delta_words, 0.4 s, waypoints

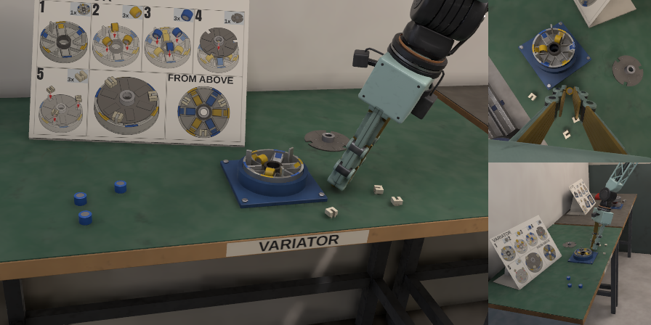R 215 495 914, -28 94 17, 49 -1 87, 19. Camera 529, 4 47 88, 100 -7 0

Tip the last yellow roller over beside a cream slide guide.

R left 2 up 11 near 3 tipnear 1 ccw 4 tipright 11 close 10
